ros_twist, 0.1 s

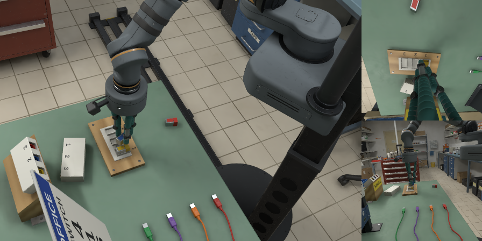R 342 424 931, 0 1 -100, -94 -34 0, 21. Base. Camera -62 947 1842, 27 -57 -78, -82 -56 12

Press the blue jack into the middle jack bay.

twist: {linear: {x: 0.067, y: -0.025, z: -0.027}, angular: {x: 0.00, y: 0.02, z: -0.96}}
gripper: {position: 0.009}
cmd_vel: {linear: {x: 0.000, y: 0.000}, angular: {z: 0.00}}
